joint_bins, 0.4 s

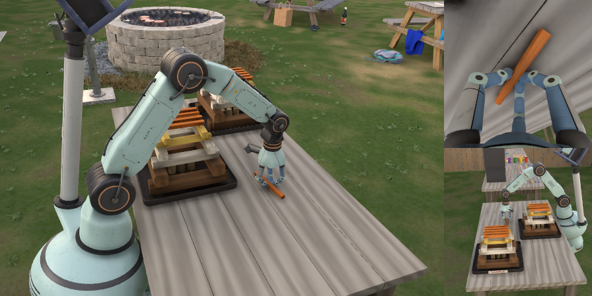R joints 10 19 99 4 47 -8, 496 -85 15, 5 0 -100, 100 -8 5, 9, tips 0 -18 145, 6 8 142, -6 7 142. Torso joints 80. Base. Camera -227 -812 763, 49 70 -52, 82 -57 2

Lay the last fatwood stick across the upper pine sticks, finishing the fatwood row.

128 124 127 128 133 128 0 128 127 129 131 129 130 125 129 130 128 128 128 128
